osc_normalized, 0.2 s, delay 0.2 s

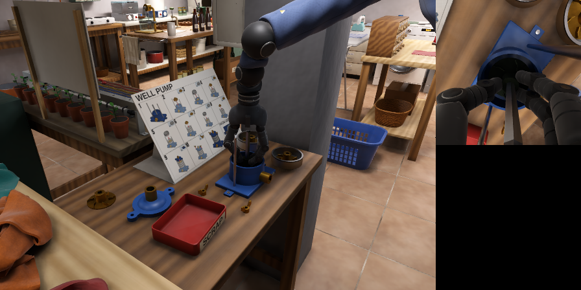R 383 -782 83, 0 0 -100, -94 35 0, 16, tips 0 -20 176, 15 21 178, -15 17 177. Base. Camera 682 -1 554, -23 -86 -46, -97 26 -1

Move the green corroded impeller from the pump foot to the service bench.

[-0.001, 0.001, 0.204, 0.000, 0.000, 0.000, 0.99, 0.000, 0.014, -0.003, 0.000, -0.007, -0.003, 0.000, -0.006, -0.002, 0.000, 0.000, 0.000]
